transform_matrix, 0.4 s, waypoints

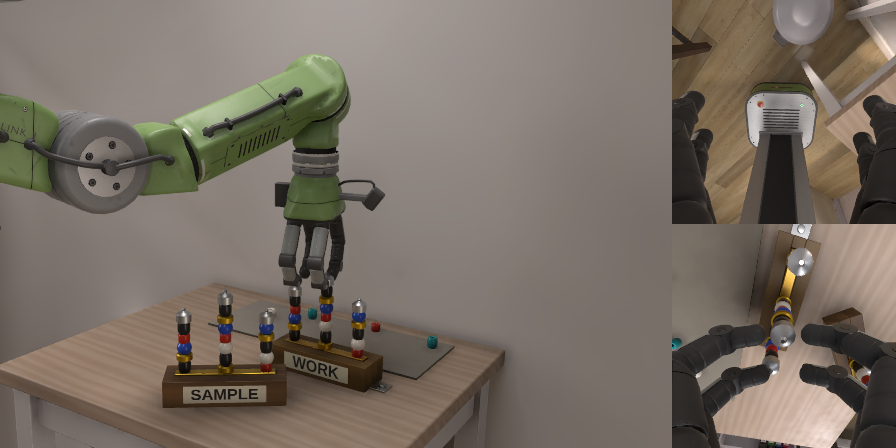R 281 -527 943, 0 -1 -100, -91 42 0, 26, tips 19 -21 131, 18 21 131, -18 20 130, -18 -20 131. L 459 -10 987, 0 0 -100, 0 -100 0, 126, tips 18 74 147, 18 -74 147, -18 -74 147, -18 74 147. Base. Camera -658 -377 1253, 96 -18 -23, -18 -98 3
right matrix: -0.421 -0.907 -0.003 0.281 -0.907 0.421 -0.006 -0.527 0.006 0.000 -1.000 0.943; gripper: 0.026; thumb: 0.019 -0.021 0.131; index: 0.018 0.021 0.131; middle: -0.018 0.020 0.130; ring: -0.018 -0.020 0.131
left matrix: 1.000 -0.001 -0.001 0.459 -0.001 -1.000 0.002 -0.010 -0.001 -0.002 -1.000 0.987; gripper: 0.126; thumb: 0.018 0.074 0.147; index: 0.018 -0.074 0.147; middle: -0.018 -0.074 0.147; ring: -0.018 0.074 0.147
base: 0.000 0.000 0.000

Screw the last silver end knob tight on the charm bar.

right matrix: 0.385 -0.923 -0.003 0.266 -0.923 -0.385 0.001 -0.526 -0.002 0.003 -1.000 0.943; gripper: 0.014; thumb: 0.019 -0.015 0.130; index: 0.018 0.016 0.130; middle: -0.018 0.015 0.130; ring: -0.018 -0.015 0.131
left matrix: 1.000 0.000 -0.001 0.459 0.000 -1.000 0.002 -0.010 -0.001 -0.002 -1.000 0.987
